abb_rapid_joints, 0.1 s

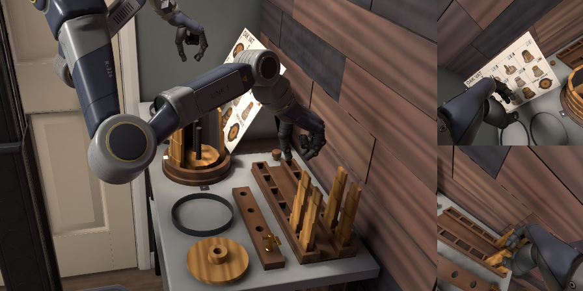R joints 65 45 -85 99 29 -66 28, 518 -243 202, 0 1 -100, 100 2 0, 24, tips 15 28 124, 23 66 125, 6 66 125, -10 40 66, -21 39 59. L joints 35 -3 -14 130 9 -90 -13, 379 271 251, 0 0 -100, -100 -9 0, 24, tips 15 -27 125, 24 -66 126, 6 -66 125, -10 -40 66, -22 -39 60. Torso joints 789. Base. Camera 149 -1027 703, 21 84 -50, 97 -23 3
T_ROB_R: MoveAbsJ [65.4,44.5,-85.1,98.7,28.6,-66.3,28.3], vmax, fine, tool0;
T_ROB_R: g_MoveTo 23.6;
T_ROB_R: Set_thumb [14.6,27.6,124.0];
T_ROB_R: Set_index [23.4,65.9,125.2];
T_ROB_R: Set_middle [6.2,66.5,125.2];
T_ROB_R: Set_ring [-9.7,40.2,65.6];
T_ROB_R: Set_little [-21.1,39.4,59.2];
T_ROB_L: MoveAbsJ [34.6,-3.1,-14.0,129.6,8.7,-90.4,-13.0], vmax, fine, tool0;
T_ROB_L: g_MoveTo 24.2;
T_ROB_L: Set_thumb [15.0,-27.1,124.6];
T_ROB_L: Set_index [23.6,-66.3,125.6];
T_ROB_L: Set_middle [6.5,-66.2,125.4];
T_ROB_L: Set_ring [-10.0,-40.2,66.1];
T_ROB_L: Set_little [-21.6,-38.9,59.5];
Set_torso [789.1];
Set_base [0.0,0.0,0.0];

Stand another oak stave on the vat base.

T_ROB_R: MoveAbsJ [65.3,44.6,-84.2,94.5,29.0,-63.3,26.7], vmax, fine, tool0;
T_ROB_R: g_MoveTo 23.7;
T_ROB_R: Set_thumb [14.6,27.5,124.0];
T_ROB_R: Set_index [23.3,65.9,125.2];
T_ROB_R: Set_ring [-9.8,40.1,65.5];
T_ROB_R: Set_little [-20.9,39.5,59.2];
T_ROB_L: MoveAbsJ [34.6,-3.1,-14.0,129.7,8.8,-90.5,-13.0], vmax, fine, tool0;
T_ROB_L: g_MoveTo 24.4;
T_ROB_L: Set_thumb [14.7,-26.7,124.6];
T_ROB_L: Set_ring [-10.0,-40.3,66.2];
T_ROB_L: Set_little [-21.2,-39.4,59.1];
Set_base [-0.1,0.0,0.0];
